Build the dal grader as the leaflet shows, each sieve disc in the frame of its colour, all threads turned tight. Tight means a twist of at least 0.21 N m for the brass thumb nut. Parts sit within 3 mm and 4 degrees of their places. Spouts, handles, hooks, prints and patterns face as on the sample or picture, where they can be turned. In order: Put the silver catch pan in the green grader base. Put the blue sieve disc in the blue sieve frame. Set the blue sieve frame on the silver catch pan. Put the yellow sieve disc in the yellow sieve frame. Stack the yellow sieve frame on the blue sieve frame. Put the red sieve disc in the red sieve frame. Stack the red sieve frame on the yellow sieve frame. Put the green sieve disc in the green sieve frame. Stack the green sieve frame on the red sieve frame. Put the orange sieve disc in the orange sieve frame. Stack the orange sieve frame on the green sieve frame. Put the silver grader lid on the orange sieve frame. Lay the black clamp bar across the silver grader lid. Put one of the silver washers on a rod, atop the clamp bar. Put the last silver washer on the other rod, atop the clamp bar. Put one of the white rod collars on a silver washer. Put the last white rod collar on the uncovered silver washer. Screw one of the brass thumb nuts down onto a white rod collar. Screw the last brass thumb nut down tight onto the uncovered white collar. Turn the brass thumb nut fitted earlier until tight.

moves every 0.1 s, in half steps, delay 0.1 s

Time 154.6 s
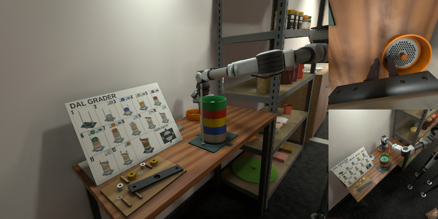C518 R552597508500600500416500555022e601519434

hold
hold
R500500500500500500478
hold
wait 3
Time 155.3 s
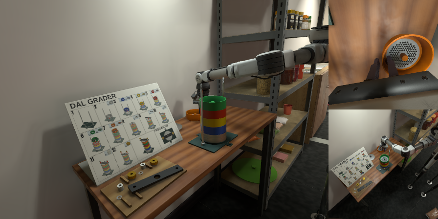C518 R552597508500600500416500555011e601519434

hold
R500496500
R500484500
R500466500
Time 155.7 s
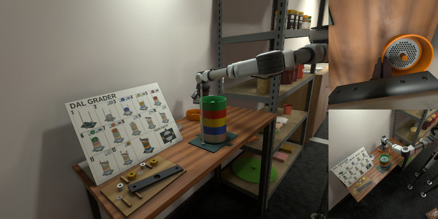C518 R552596508500600500416500555003e601519434

R500442498
R498420496
R497404492e504444494
R495396484e509438487
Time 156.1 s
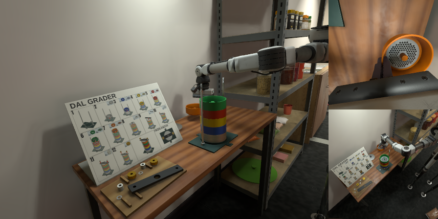C518 R552583507500600500417500555003e602511432

R492394472e513444483
R489400459e517450479
R484412443e520458473
R479428427500502500500e524468466
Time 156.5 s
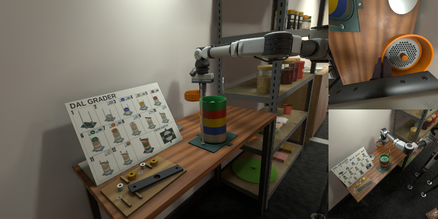C518 R550560500500600500417500555003e606500427

R476448411e527480460
R477462401500502500500e531486456
R487470397e535490452
R497472396500502500500e541488449
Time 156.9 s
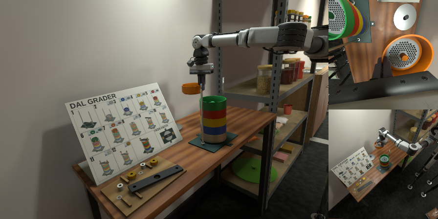C518 R545550481500600500417500556003e612496418

R509472395e547488447
R523472396500502500500e552488444
R536472401e560490442
R544474405500502500500e564492444
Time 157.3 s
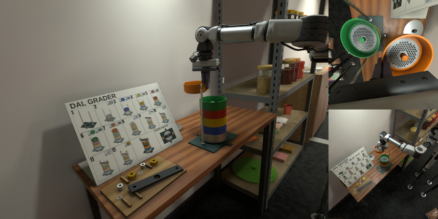C518 R548544458500600501418500558003e624494405

R548476405e567490448
R547486415500502498500e563496454
R538508435e550506465
R523526458
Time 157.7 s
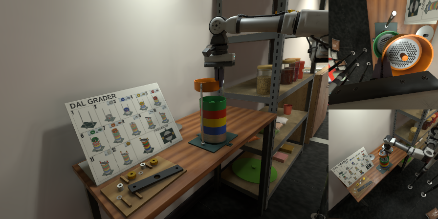C518 R557540439500600501419500559003e637493395

R509532481
R502526496
R500514502
hold
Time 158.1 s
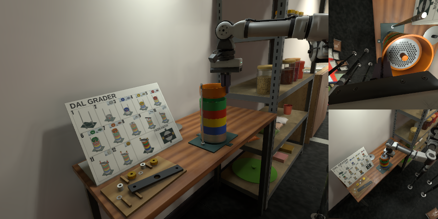C518 R559546435501600500419501559003e639496394

hold
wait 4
R500500500500502502500
R500504500
R500508498
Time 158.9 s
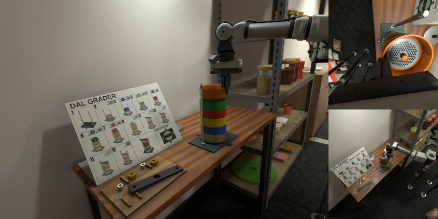C518 R559546435500600500420500559003e639497393

R500512498
R500512500
R500510500
R500510500
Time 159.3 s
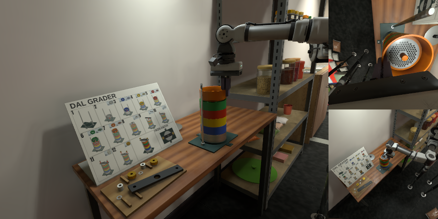C518 R559549435500600500420500559003e639498393

R500510500
R500508500
hold
hold
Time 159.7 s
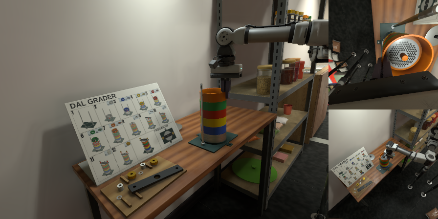C518 R559550435500600500420500559003e639499393

hold
R500502500500500500516
hold
hold
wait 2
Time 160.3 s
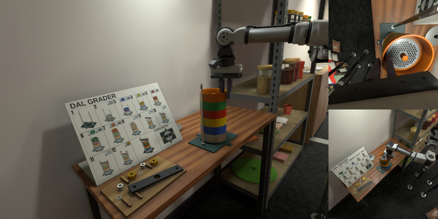C518 R559551435500600500420500559019e639499393

hold
R500496500
R500486500
R500472500e500480504
R500454502e497470508
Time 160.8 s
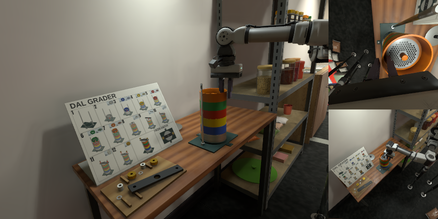C518 R559549435500600500420500559019e640497393

R500434500e497466510
R500420500e497462512
R500414500e497458514
R500422500e497462514
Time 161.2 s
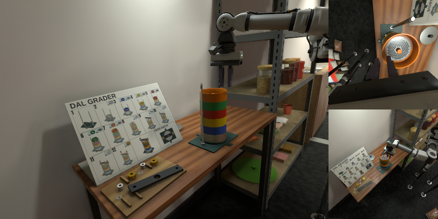C518 R559534435500600500420500559019e639489395

R500438500e499470512
R500458500
R500476500
R500490500
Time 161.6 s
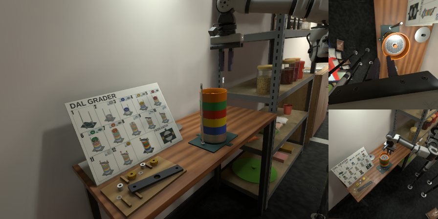C518 R559522435500600500420500559019e639484397

hold
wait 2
B500501500
B500503500
B501507500
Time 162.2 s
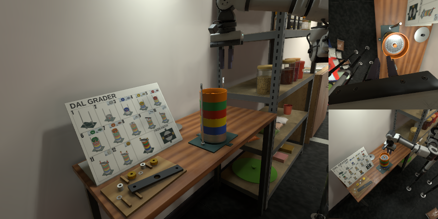C518 R559521435500600500420500559019e639484397

B501510500
B502513500
B502515500
B502518500
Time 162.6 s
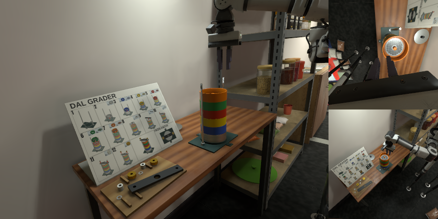C518 R556521432500600500420500559019e635484393

B502521500
B503523500
B503526500
B503528500
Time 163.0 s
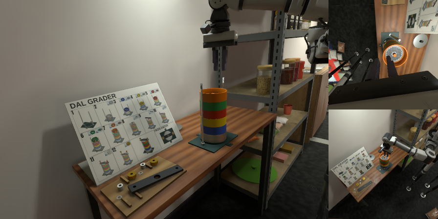C518 R549521425500600500420500559019e627484387

B503531500
B504533500
B504535500
B504536500
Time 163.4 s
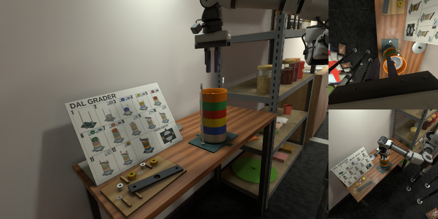C518 R539521416500600500420500559019e617484377

B505538500
B505540500
B505541500
B505542500
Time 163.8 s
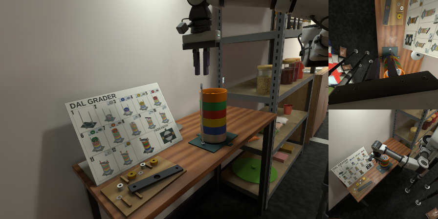C518 R527521404500600500420500559019e605484365

B505543500
B505545500
B505545500
B505545500
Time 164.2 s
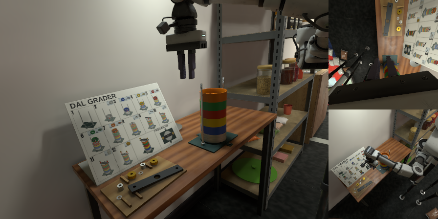C518 R513521391500600500420500559019e591484351

B505545501
B505546501
B505546500
B505545500
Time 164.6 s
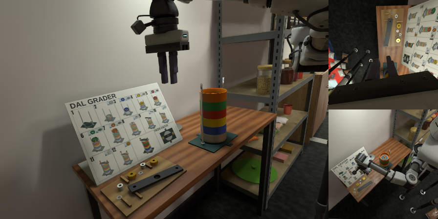C518 R498521377500600500419500559019e576484337

B505544500
B505544500
B505543500
B505542500
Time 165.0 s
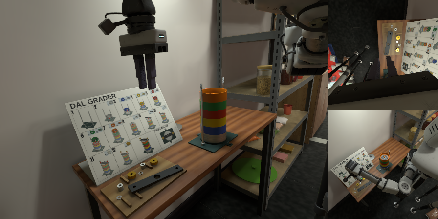C518 R484521363500600500420500559019e562484324

B505540500
B505539500
B504538500
B504536500
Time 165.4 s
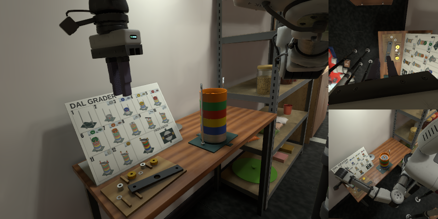C518 R472521351500600500419500559019e550484312

B504533500
B504531500
B503529500
B503527500
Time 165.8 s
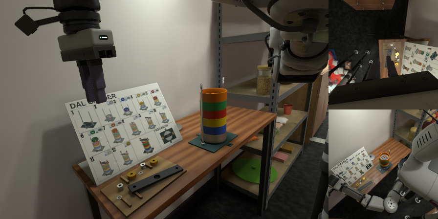C518 R461521341500600500420500559019e540484302

B503525500
B503523500
B502520500
B502516500
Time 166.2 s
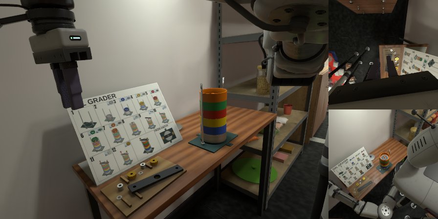C518 R453521334500600500419500559019e532484295

B502513500
B501511500
B501508500
B501505500
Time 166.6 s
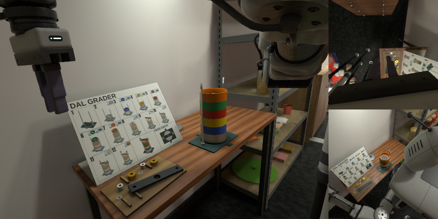C518 R449521330500600500420500559019e529484292

hold
hold
hold
hold
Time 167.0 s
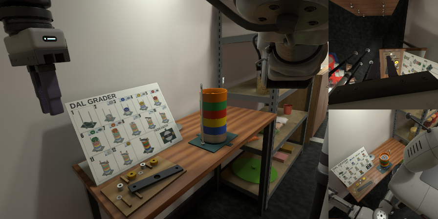C518 R449521329500600500420500559019e528484292

hold
R505502510500500500517
R512504523498500502500
R521506543496502502500
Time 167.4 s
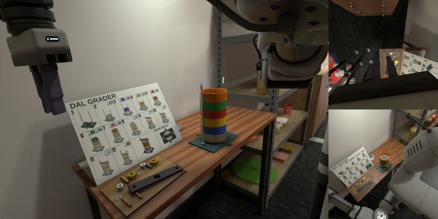C518 R450522332499600500420500559019e529484292

R528508560496504502500e500490504
R535510578494504504500e499484508
R542512587494502504500e495484510
R546512593494504504500e487484515
